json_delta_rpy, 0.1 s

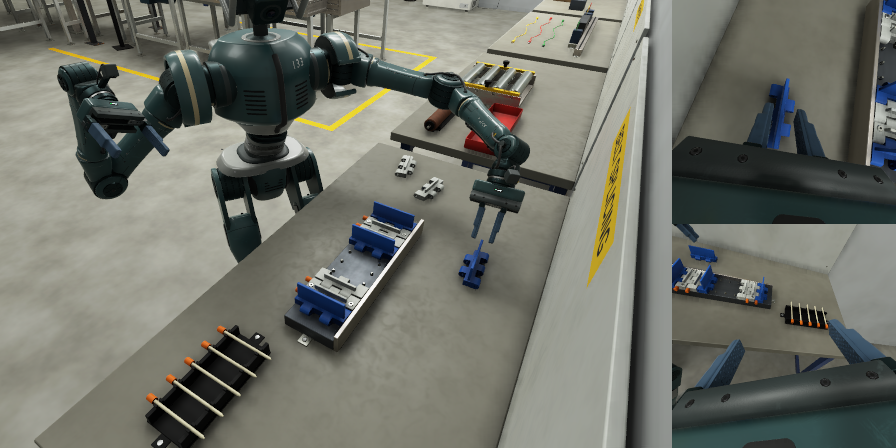R 295 -360 307, 81 34 -47, 55 -72 42, 110. L 644 291 98, 38 -54 -75, -82 -58 0, 28. Base. Camera 1125 -355 707, -69 37 -62, 46 89 1

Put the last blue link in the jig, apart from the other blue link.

{}
